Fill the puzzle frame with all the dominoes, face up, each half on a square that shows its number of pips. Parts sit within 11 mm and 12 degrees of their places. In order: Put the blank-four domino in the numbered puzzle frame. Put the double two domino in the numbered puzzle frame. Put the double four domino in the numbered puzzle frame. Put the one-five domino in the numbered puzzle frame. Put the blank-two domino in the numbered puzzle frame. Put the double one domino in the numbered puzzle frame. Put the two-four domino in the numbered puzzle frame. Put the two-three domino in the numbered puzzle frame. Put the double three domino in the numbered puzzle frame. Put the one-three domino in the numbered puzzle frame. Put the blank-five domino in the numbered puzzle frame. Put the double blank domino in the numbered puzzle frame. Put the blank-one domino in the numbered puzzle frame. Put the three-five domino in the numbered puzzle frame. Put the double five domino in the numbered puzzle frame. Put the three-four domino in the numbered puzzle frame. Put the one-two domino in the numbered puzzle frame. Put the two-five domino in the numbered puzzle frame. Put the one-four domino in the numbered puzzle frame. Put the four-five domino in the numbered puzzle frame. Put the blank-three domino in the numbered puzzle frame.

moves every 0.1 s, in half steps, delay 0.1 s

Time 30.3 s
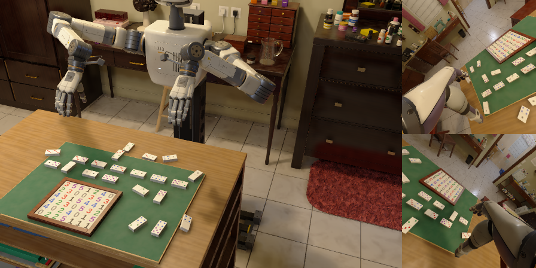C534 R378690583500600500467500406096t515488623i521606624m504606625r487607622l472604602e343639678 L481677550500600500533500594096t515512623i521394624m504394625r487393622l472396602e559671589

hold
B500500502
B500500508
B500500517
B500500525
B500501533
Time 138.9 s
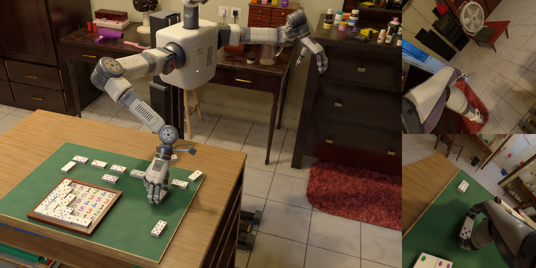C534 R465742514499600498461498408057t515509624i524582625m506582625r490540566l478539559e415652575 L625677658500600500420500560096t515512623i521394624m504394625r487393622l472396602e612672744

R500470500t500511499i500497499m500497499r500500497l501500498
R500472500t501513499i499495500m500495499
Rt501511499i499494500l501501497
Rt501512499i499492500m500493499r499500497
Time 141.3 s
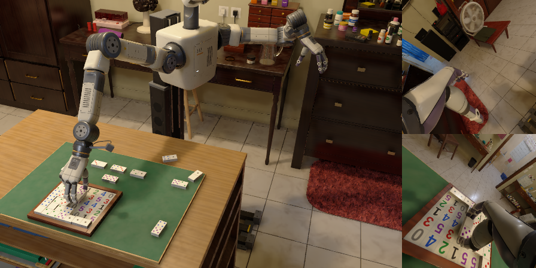C534 R395736506496600498468496405056t515511624i523582626m506582625r490542556l478542551e412629587 L625677658500600500420500560096t515512623i521394624m504394625r487393622l472396602e612672744

R496520502
R496512502
hold
hold
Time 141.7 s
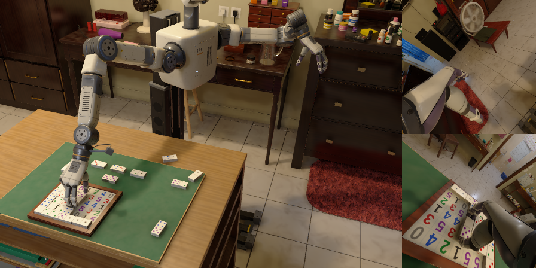C534 R394739507496600497468496405056t516511624i523582626m506582625r490542556l478542551e409633587 L625677658500600500420500560096t515512623i521394624m504394625r487393622l472396602e612672744

hold
Rt500509499i500495499m500495499r500501500
Rt500503500i500498500m500498500
Rt500499500i500501500m500501500r500499500
R500500500496500502500t500497500i500503500m500503500r500499500
R501496502489500505500t500495500i500505500m500505500
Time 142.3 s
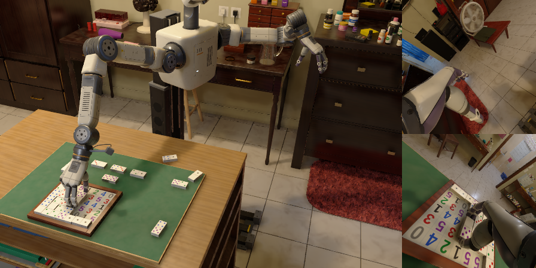C534 R394739507496600498468496405058t515510624i524582625m506582625r490542556l478542551e409633587 L625677658500600500420500560096t515512623i521394624m504394625r487393622l472396602e612672744

R501492502481500507500t500495500i500506500m500506500r500499504l500498504
R498492492480500505500t500497500i500504500m500504500l500499503
R493496477i500501500r500499507l501498505
R491500469l501500503
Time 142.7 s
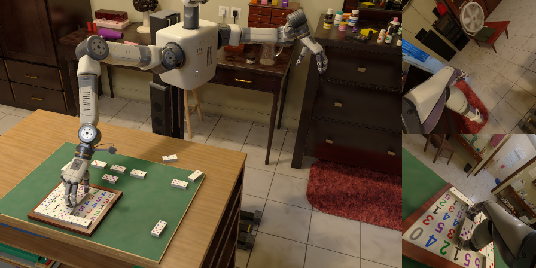C534 R394738506493599487468485406069t515505624i524588625m506588625r491541559l478540554e398638595 L625677658500600500420500561096t515512623i521394624m504394625r487393622l472396602e612672744

R493502472r500499503l500500503
R494494483t500501500r500500502l500500502
R496482496r500500502
R497470508500506500500l501499502
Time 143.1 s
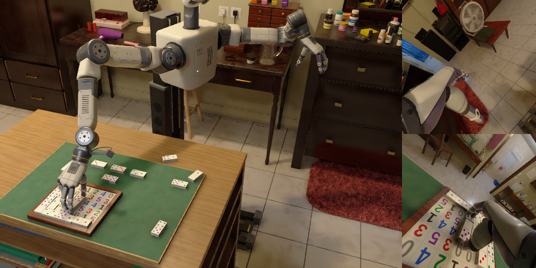C534 R392738501492599486468484406069t515505624i524588625m506589625r491540564l478540557e400639592 L626678658500600500420500560096t515512623i521394624m504394625r487393622l472396602e612672744

R495468521502516499500l500500501
R484472544504538496500l500500501e519452511
R469480573506566495500l500500501e523448511
R460488595508584494500
